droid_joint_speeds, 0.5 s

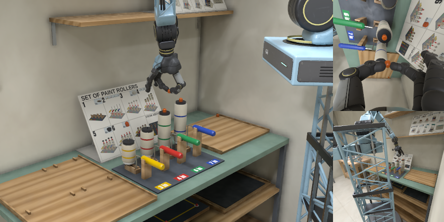R joints 6 54 -37 118 53 18 -43, 488 -407 285, -8 -26 -96, 80 -59 10, 9, tips 0 -19 157, 30 94 176, 0 13 160, -30 95 177. Torso joints 887. Base. Camera 507 1262 750, 0 -95 -32, -100 0 1

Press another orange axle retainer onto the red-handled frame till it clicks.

[-0.28, 0.28, 0.06, -0.16, 0.15, 0.02, 0.28, 1.00, 0.000, 0.000, 0.000, 0.000, 0.000, 0.000, 0.000, 0.000, 0.000, 0.000, 0.000, 0.000, 0.000, 0.000, 0.000, 0.000]
